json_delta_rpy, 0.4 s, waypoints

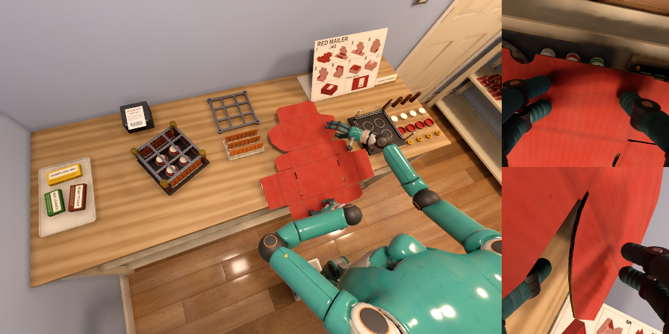R 701 -149 62, 72 58 -39, 10 47 88, 59, tips 0 -39 145, 12 38 146, -12 37 146. L 374 53 -6, 35 -1 -94, -11 99 -5, 59, tips 0 39 146, 12 -38 147, -12 -38 147. Base. Camera 274 500 974, 35 -21 -91, -34 -94 8

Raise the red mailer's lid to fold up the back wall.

{"right": {"position": {"x": 20.3, "y": 33.0, "z": 0.0}, "rotation": {"roll": -0.1, "pitch": 0.0, "yaw": -0.1}, "index": {"index_x": 0.0, "index_y": -0.3, "index_z": 0.0}, "middle": {"middle_x": 0.0, "middle_y": 0.3, "middle_z": 0.0}}, "left": {"position": {"x": 2.7, "y": -0.7, "z": 16.1}, "rotation": {"roll": 0.1, "pitch": 0.0, "yaw": 0.0}, "thumb": {"thumb_x": 0.0, "thumb_y": 0.3, "thumb_z": 0.1}, "index": {"index_x": 0.0, "index_y": 0.0, "index_z": 0.1}, "middle": {"middle_x": 0.0, "middle_y": -0.5, "middle_z": 0.3}}, "base": {"forward": 0.0, "left": 0.1, "turn_left": 0.0}}
